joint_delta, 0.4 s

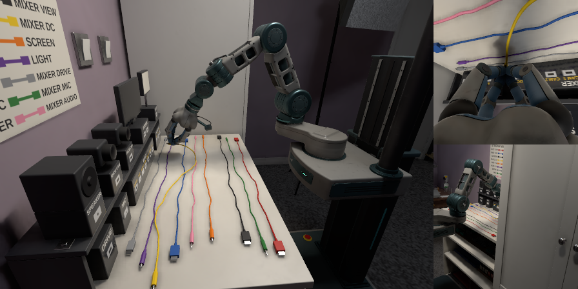R joints 57 -65 21 111 13 18 -30, 644 -146 77, 51 -14 -85, 76 54 36, 0, tips 0 -12 158, 11 0 159, 0 8 157, -8 0 157. Torso joints 542. Base. Camera 553 721 430, -10 -91 -40, -99 10 1

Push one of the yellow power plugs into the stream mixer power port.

R525511562414404511387499t500535472i451500452m500455455r546500455 B500500500
